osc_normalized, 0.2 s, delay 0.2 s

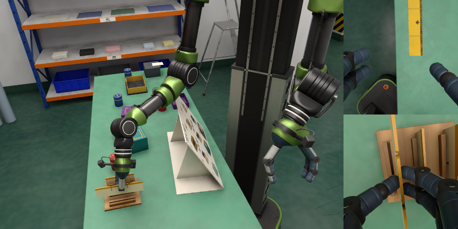R 578 -266 88, 9 -20 -98, -71 -70 7, 0, tips 0 -8 144, 12 6 146, -12 6 146. L 469 275 335, 29 25 -93, 64 -77 -1, 72, tips 0 45 145, 12 -44 147, -12 -44 147. Base. Camera 1047 328 867, -68 -49 -54, -56 83 -5

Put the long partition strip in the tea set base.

[-0.240, -0.239, 0.087, -0.026, -0.094, -0.133, 1.00, 0.000, 0.000, 0.000, 0.000, 0.000, 0.000, 0.000, 0.000, 0.000, -0.003, -0.002, 0.001, 0.000, 0.000, 0.000, -0.14, 0.000, 0.000, 0.000, 0.000, 0.000, 0.000, 0.000, 0.000, 0.000, 0.000, 0.000, 0.000]
